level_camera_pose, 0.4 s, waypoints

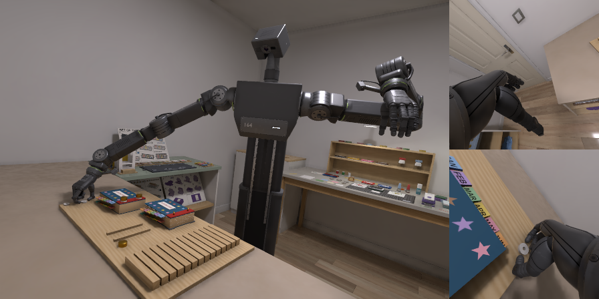R -545 391 931, 0 100 0, -37 0 -93, 18, tips 14 18 90, 14 60 91, 5 36 62, -8 34 55, -17 33 50. L 428 -19 609, 0 100 0, 29 0 96, 81, tips 13 10 103, 18 -89 104, 3 -90 105, -11 -90 102, -24 -88 86. Base. Camera 400, 1 12 99, 99 -10 0
R364598483500600500463500407018t500500500i500500500m500500500r500500500l500500500 L607495402500600500529500596081t500500500i500500500m500500500r500500500l500500500 B500500500

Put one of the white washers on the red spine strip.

R364598483500600500463500407014t500503500i500498500r500500499
